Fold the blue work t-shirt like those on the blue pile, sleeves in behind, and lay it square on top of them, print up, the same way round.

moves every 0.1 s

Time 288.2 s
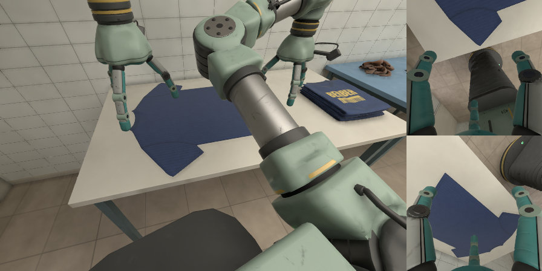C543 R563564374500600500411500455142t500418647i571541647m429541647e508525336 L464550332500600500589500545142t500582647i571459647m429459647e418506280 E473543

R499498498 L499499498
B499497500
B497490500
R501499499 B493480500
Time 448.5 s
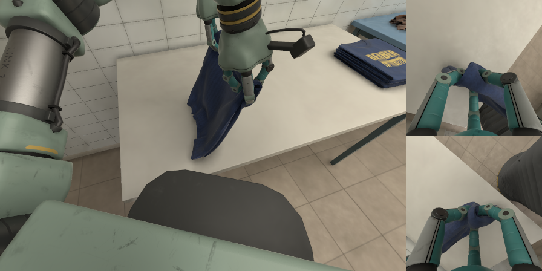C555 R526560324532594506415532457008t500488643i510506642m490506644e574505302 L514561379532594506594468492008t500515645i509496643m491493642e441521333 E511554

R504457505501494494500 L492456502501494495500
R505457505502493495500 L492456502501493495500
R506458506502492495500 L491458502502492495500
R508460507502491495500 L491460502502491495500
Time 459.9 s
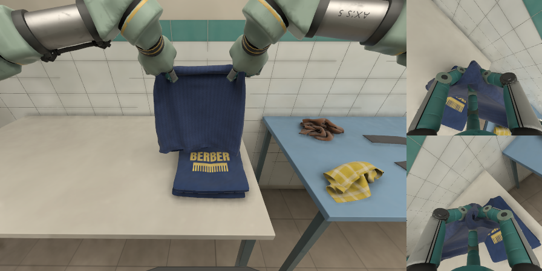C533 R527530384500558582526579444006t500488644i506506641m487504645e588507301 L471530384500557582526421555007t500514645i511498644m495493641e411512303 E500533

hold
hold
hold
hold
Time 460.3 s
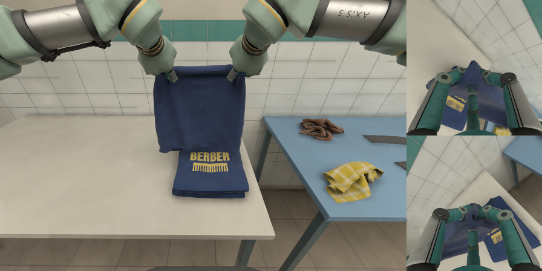C533 R527530384500558582526579444006t500488644i506506641m487504645e588507301 L471530384500557582526421555007t500514645i511498644m495493641e411512303 E500533

hold
hold
hold
hold
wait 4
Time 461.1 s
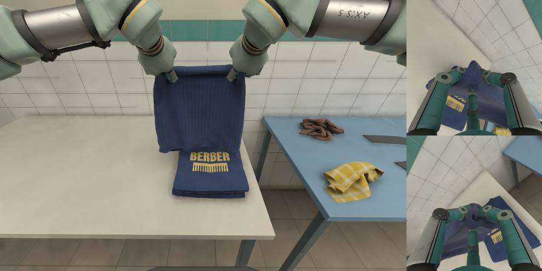C533 R527530384500558582526579444006t500488644i506506641m487504645e588507301 L471530384500557582526421555007t500514645i511498644m495493641e411512303 E500533

hold
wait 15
R501498502 L501498502
R502498505501500500500 L501498505501500500500
R503498509502500500500 L502498509
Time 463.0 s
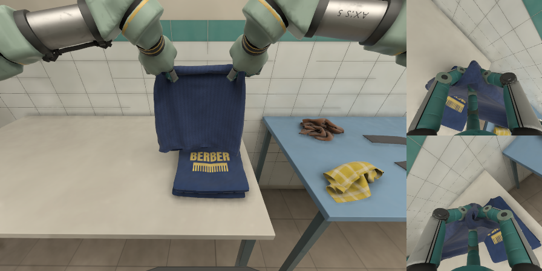C533 R528530384500558582526579444006t500488644i506506641m487504645e588507302 L472530384500557582526421555007t500514645i512498644m495492641e411512304 E500533

R503499511 L503499511502500500500
R504499514502500500500 L504499514502500500500
R505499516503500500500 L504499516503500500500
R506498519504500500500 L505499520504500500500
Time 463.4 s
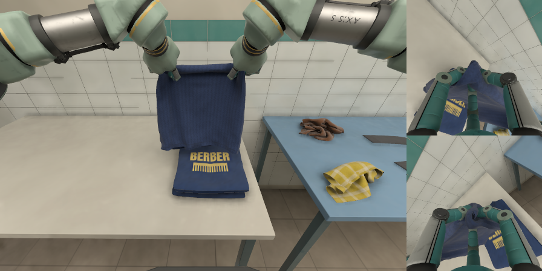C533 R529530390500555583526580446006t500488644i506506641m487504645e588509303 L473530390500555583526420554007t500514645i512498644m495492641e414514306 E500533

R507499522504500500500 L506498522504500500500
R507499525504500500500 L506499525504500500500
R507499527504501500500 L506499527505500500500
R507499528505501500500 L506499528505500500500
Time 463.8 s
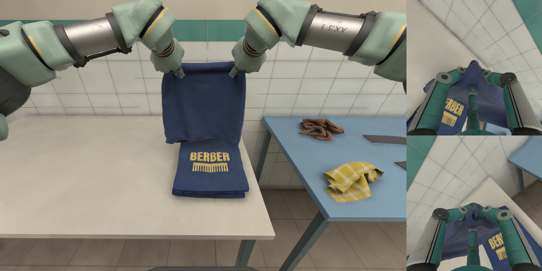C533 R531530399500552586526583450006t500488644i506506641m487504645e586513306 L475530399500552586526417550007t500514645i512498644m495493641e419516309 E500533

R507498527505500500500 L506499528505500500500
R507499526505500500500 L506499527505500500500
R507498525505500500500 L506499526505500500500
R507499524505500500500 L505499524505500500500
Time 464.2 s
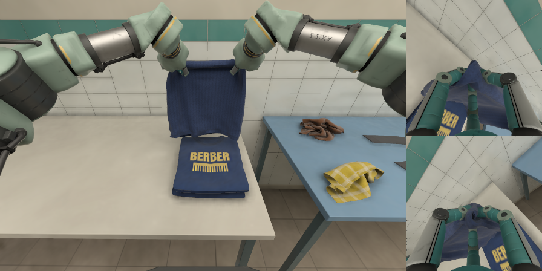C533 R533530409500547588526585454006t500488644i506506641m487504645e584517309 L477530409500547588526415545007t500514645i512498644m495493641e425520313 E500533

R506499523505500500500 L505499524505500500500
R506501523505500500500 L504500524505500500500
R505501523505501500500 L505501524505501500500
R506502523504501500500t500518489 L504502523505501500500t500479488
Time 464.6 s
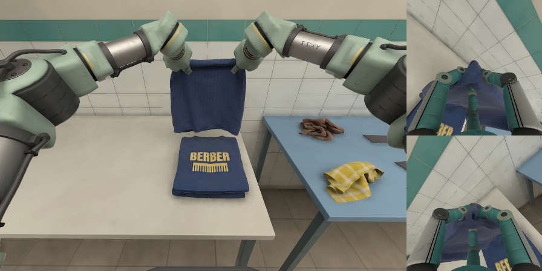C533 R536530418500542591525588459006t500488644i506506641m487504645e581521312 L479530419500542591526413541007t500514645i512498644m495493641e431524316 E500533

R505501522504501500500 L504502522504500500500
R505502521504500500500 L503502521504500500500
R505502519504500500500 L503502519504500500500
R504503516504500500500 L503502516504500500500
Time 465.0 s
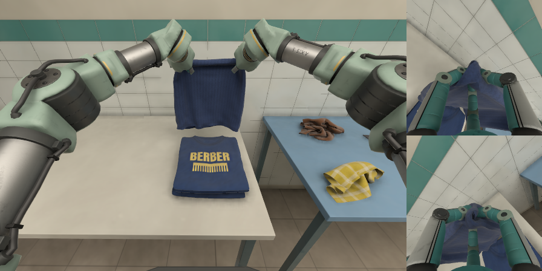C533 R537532427501538592525589463006t500488644i506506641m487504645e577525315 L481532427501538592527411537007t500514646i512498644m495493641e438528319 E500533

R503503513 L502503513
R502504510503500499500 L501503509503500499500
R501505507 L500506507
R500507505502500500500 L499508506502500500500
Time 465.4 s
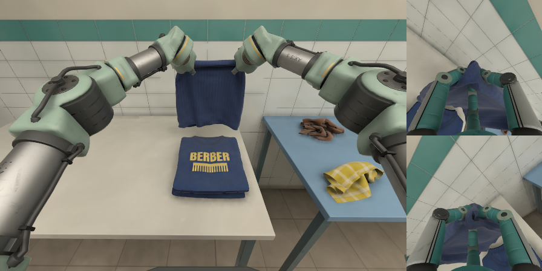C533 R538534431501536593526590465006t500488644i506506641m487504645e574528317 L482533432501536593526410534007t500514646i512498644m495493641e443531320 E500533

R500508505 L499509505
R500510503 L499509503
R500509502501500500500 L499509501501500500500
R500506499 L499506499
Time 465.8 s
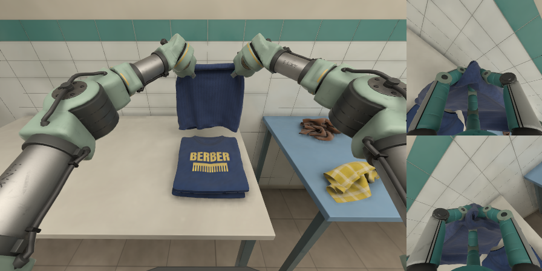C534 R538537433501535594525591466006t500488644i506506641m487504645e574531318 L482537434501535594526410534007t500514646i512498644m495493641e444533321 E500533

hold
R500499498
hold
R500498498
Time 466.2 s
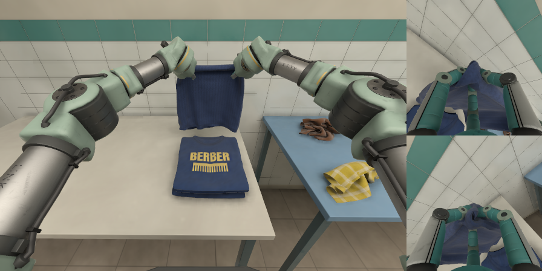C533 R538538434501534594525591467006t500488644i506506641m487504645e574531318 L482538434501534594527409533007t500514646i511498644m495493641e444534321 E500533

hold
hold
hold
hold
